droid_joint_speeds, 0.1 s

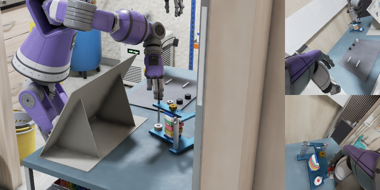R joints 133 61 -127 110 64 -94 134, 466 -388 154, 4 -2 -100, 11 -99 2, 9, tips 15 34 124, 24 59 126, 7 57 125, -10 42 60. L joints 98 76 -56 113 100 -73 -8, 448 264 293, 0 0 -100, -70 71 0, 58, tips 14 -10 124, 23 -83 126, 6 -83 125, -10 -40 66. Torso joints 468. Base. Camera 647 -1857 798, -15 90 -40, 99 16 0

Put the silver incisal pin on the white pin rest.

[-0.05, -0.01, 0.00, -0.01, -0.03, 0.03, 0.03, 1.00, 0.000, 0.000, 0.000, 0.000, 0.000, 0.000, 0.000, 0.000, 0.000, 0.000, 0.000, 0.000, 0.00, 0.00, 0.00, 0.00, 0.00, 0.00, 0.00, 0.39, 0.000, 0.000, 0.000, 0.000, 0.000, 0.000, 0.000, 0.000, 0.000, 0.000, 0.000, 0.000, 0.000, 0.000, 0.000, 0.00]
